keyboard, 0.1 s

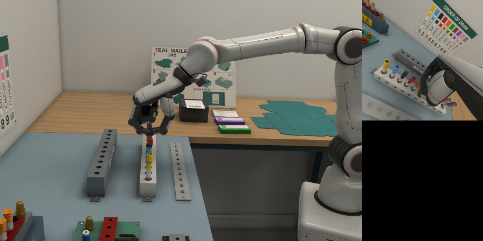R -72 402 988, -6 100 -1, -100 -6 -7, 0, tips 24 58 151, 27 72 153, 9 62 91, -14 58 81, -31 59 73. Camera 514, 2 33 94, 100 -6 0

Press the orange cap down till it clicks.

> index 0 -1 0
